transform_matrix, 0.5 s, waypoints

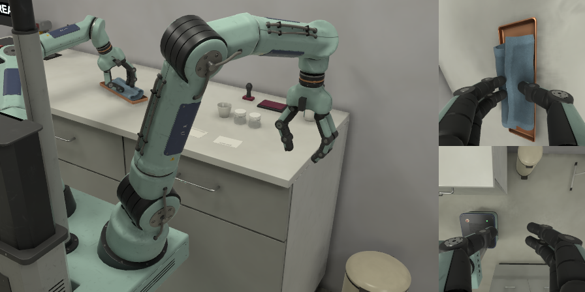R 384 -474 182, 0 0 -100, -5 -100 0, 58, tips 0 -41 177, 15 39 178, -15 39 178. L 769 460 39, 39 -14 -91, -86 30 -42, 22, tips 0 23 176, 15 -21 178, -15 -21 178. Camera -685 -843 766, 77 44 -46, 51 -86 2
right matrix: 0.999 -0.049 0.003 0.384 -0.049 -0.999 0.001 -0.474 0.003 -0.001 -1.000 0.182; gripper: 0.058; thumb: 0.000 -0.041 0.177; index: 0.015 0.039 0.178; middle: -0.015 0.039 0.178
left matrix: -0.331 -0.858 0.393 0.769 -0.943 0.302 -0.137 0.460 -0.001 -0.416 -0.909 0.039; gripper: 0.022; thumb: 0.000 0.023 0.176; index: 0.015 -0.021 0.178; middle: -0.015 -0.021 0.178

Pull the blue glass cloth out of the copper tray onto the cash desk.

right matrix: 0.999 -0.049 0.003 0.384 -0.049 -0.999 0.001 -0.475 0.003 -0.001 -1.000 0.182
left matrix: -0.331 -0.877 0.349 0.773 -0.944 0.309 -0.120 0.457 -0.002 -0.369 -0.930 0.039; gripper: 0.032; thumb: 0.000 0.029 0.177; index: 0.015 -0.025 0.178; middle: -0.015 -0.025 0.178
